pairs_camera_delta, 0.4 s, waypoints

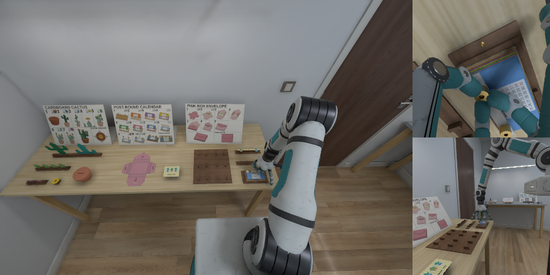R 351 218 1009, 0 66 75, -98 14 -12, 10, tips 0 -13 132, 92 -30 143, 9 9 132, -6 11 132, -93 -31 144. Base. Camera 936, 0 -66 -75

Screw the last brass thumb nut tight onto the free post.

position x=+0 y=+1 z=+0 rotation rx=+0.3 ry=+12.6 rz=+14.5 grip=-10 thumb thumb_x=+0 thumb_y=+15 thumb_z=-14 index index_x=-3 index_y=+1 index_z=+2 middle middle_x=-12 middle_y=-11 middle_z=-13 ring ring_x=+6 ring_y=-13 ring_z=-11 little little_x=+4 little_y=+2 little_z=+1 | base forward=+0 left=+0 turn_left=+0.0
